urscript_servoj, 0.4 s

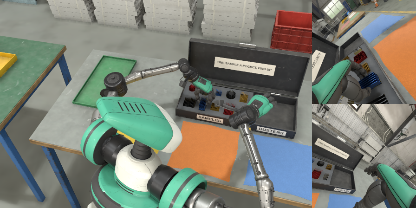R joints 20 111 42 125 87 -68 53, 499 -250 315, 43 0 -90, 90 0 43, 96, tips 15 -12 123, 21 106 124, 4 106 125, -13 107 122, -28 104 102. L joints 114 37 -88 80 111 -64 -27, 626 65 79, -1 -1 -100, -38 92 -1, 25, tips 15 -25 124, 24 -65 126, 6 -65 125, -10 -43 56, -22 -42 50. Torso joints 118. Base. Camera -368 -543 1253, 51 48 -71, 64 -77 -6
servoj([0.3487, 1.9346, 0.7255, 2.1883, 1.5172, -1.1832, 0.9197]) # right
rq_move(0) # right
set_thumb([0.015, -0.012, 0.123]) # right
set_index([0.021, 0.106, 0.124]) # right
set_middle([0.004, 0.106, 0.125]) # right
set_ring([-0.013, 0.107, 0.122]) # right
set_little([-0.028, 0.104, 0.102]) # right
servoj([1.9955, 0.6437, -1.5277, 1.3961, 1.9363, -1.1084, -0.4663]) # left
rq_move(189) # left
set_thumb([0.015, -0.025, 0.124]) # left
set_index([0.024, -0.065, 0.126]) # left
set_middle([0.006, -0.065, 0.125]) # left
set_ring([-0.010, -0.043, 0.056]) # left
set_little([-0.022, -0.042, 0.050]) # left
set_torso([0.118])
set_base([0.000, 0.000, 0.0000])

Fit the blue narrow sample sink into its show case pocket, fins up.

servoj([2.0004, 0.6456, -1.5552, 1.3982, 1.9481, -1.0863, -0.4754]) # left
rq_move(228) # left
set_thumb([0.016, -0.043, 0.120]) # left
set_index([0.023, -0.055, 0.123]) # left
set_middle([0.005, -0.056, 0.122]) # left
set_little([-0.021, -0.042, 0.051]) # left
set_base([0.000, 0.000, 0.0004])
